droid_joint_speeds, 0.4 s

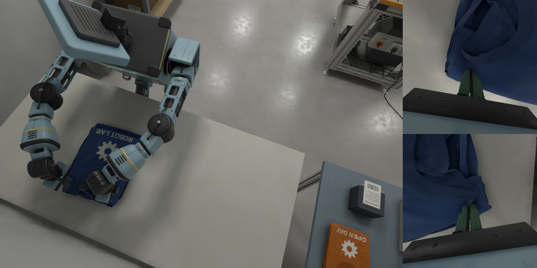R joints 119 6 -95 37 -85 84 -52, 686 -113 62, 1 4 -100, 99 -11 1, 5. L joints 120 6 -97 41 -82 83 -50, 674 96 60, 0 -6 -100, -100 -9 0, 4. Torso joints 364. Base. Camera 779 500 1159, -42 -8 -91, -28 96 4

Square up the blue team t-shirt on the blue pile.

[0.00, 0.06, -0.01, 0.14, -0.01, -0.01, 0.08, 1.00, 0.01, 0.04, 0.00, 0.11, -0.01, -0.01, 0.06, 1.00, 0.000, 0.000, 0.000, 0.000]
